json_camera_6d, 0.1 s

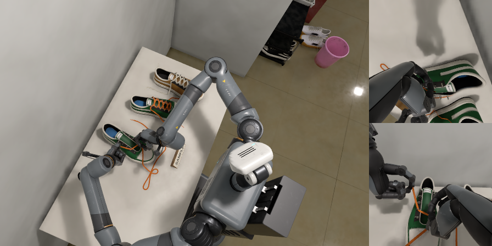R -210 110 1366, -46 55 69, -65 -74 16, 0, tips 16 40 108, 24 51 109, 6 44 68, -13 42 61. L -304 106 1339, 28 -70 66, 5 -68 -73, 0, tips 17 -39 108, 24 -50 109, 6 -44 65, -13 -41 58. Base. Camera 1452, 11 -34 -93
{"right": {"position": [-0.210, 0.110, 1.366], "rotation": [-0.603, 0.377, -0.703, -0.650, -0.743, 0.159], "gripper": 0.000, "thumb": [0.016, 0.040, 0.108], "index": [0.024, 0.051, 0.109], "middle": [0.006, 0.044, 0.068], "ring": [-0.013, 0.042, 0.061]}, "left": {"position": [-0.304, 0.106, 1.339], "rotation": [-0.960, -0.235, 0.152, 0.050, -0.679, -0.732], "gripper": 0.000, "thumb": [0.017, -0.039, 0.108], "index": [0.024, -0.050, 0.109], "middle": [0.006, -0.044, 0.065], "ring": [-0.013, -0.041, 0.058]}, "base": [0.000, 0.000, 0.000]}

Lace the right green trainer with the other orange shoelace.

{"right": {"position": [-0.210, 0.110, 1.366], "rotation": [-0.603, 0.378, -0.702, -0.650, -0.743, 0.159], "gripper": 0.000, "thumb": [0.017, 0.042, 0.107], "index": [0.024, 0.049, 0.108], "middle": [0.006, 0.044, 0.069], "ring": [-0.013, 0.041, 0.061]}, "left": {"position": [-0.303, 0.097, 1.330], "rotation": [-0.897, -0.438, 0.057, 0.217, -0.550, -0.806], "gripper": 0.000, "thumb": [0.018, -0.045, 0.105], "index": [0.024, -0.044, 0.106], "middle": [0.006, -0.045, 0.064], "ring": [-0.013, -0.041, 0.057]}, "base": [0.000, 0.000, 0.000]}
